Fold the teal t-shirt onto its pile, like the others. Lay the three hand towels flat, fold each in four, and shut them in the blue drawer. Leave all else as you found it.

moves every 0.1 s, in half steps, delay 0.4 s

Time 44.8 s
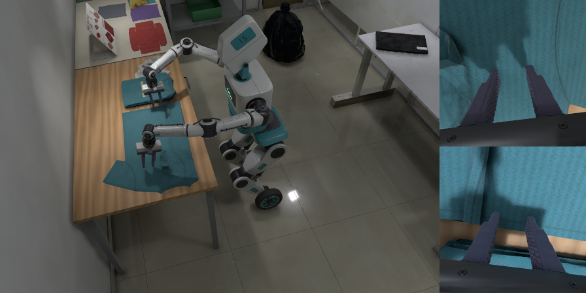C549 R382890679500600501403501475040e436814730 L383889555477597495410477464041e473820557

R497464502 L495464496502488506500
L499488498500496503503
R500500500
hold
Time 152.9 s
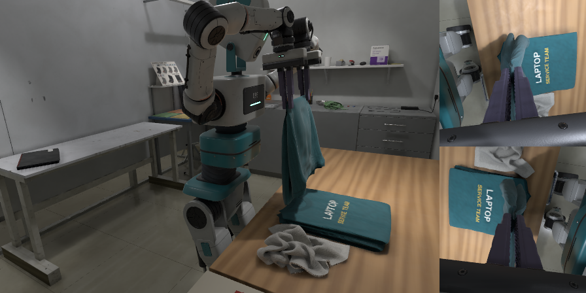C516 R551534477509599495413510549007e492475429 L579534526510599495587489451007e604488595

R484506501505500507500 L483506503505500509500
R494512501503500505500 L494510501503500507500
R498516500 L500516500
R502522498 L502522498e503504505
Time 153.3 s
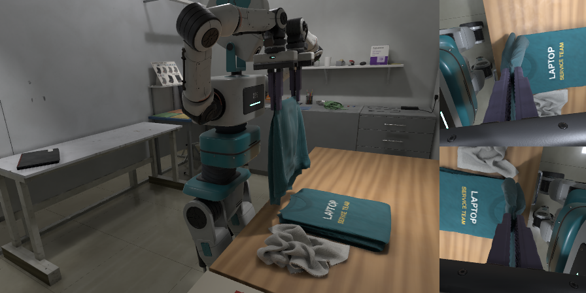C516 R543535478503600498413504550007e488476427 L571535527504600498587496450007e604487592

R504526499 L505524497
R505526497 L505526497
R507526495 L507528497
R513524494 L513524494
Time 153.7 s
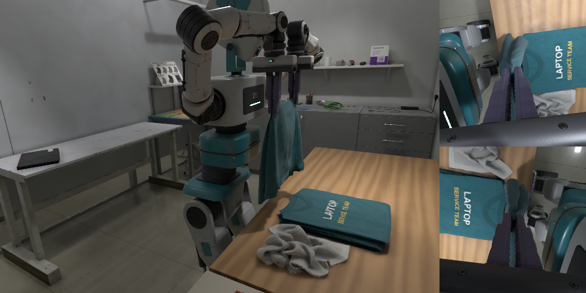C516 R541539478500600500413500550007e488478425 L570539528500600500587500450007e605489592

R518522491 L518520489
R525520484 L527520484
R534520479 L534520481
R538520478 L536520480
